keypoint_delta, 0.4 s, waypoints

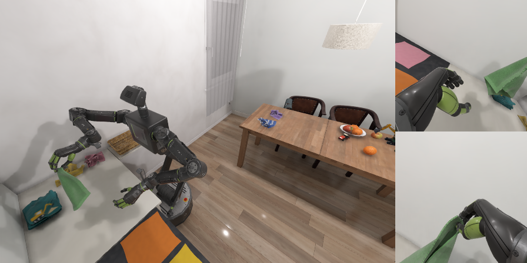R -731 574 507, -37 71 -60, -38 -70 -60, 0, tips 17 45 122, 20 60 126, 4 57 124, -12 53 121, -27 55 109. L -489 799 489, -90 39 16, 18 2 98, 51, tips 15 -14 125, 21 -80 125, 4 -81 125, -12 -82 121, -27 -83 111. Base. Camera 1774, -2 58 81, 100 4 0

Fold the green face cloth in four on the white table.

R515500482491500505489500507t500513494i500488496m500495498r500500500l500501500 L487507531472482452508482440t500501500i501500500m500501500r500501500l500500498 B500500500
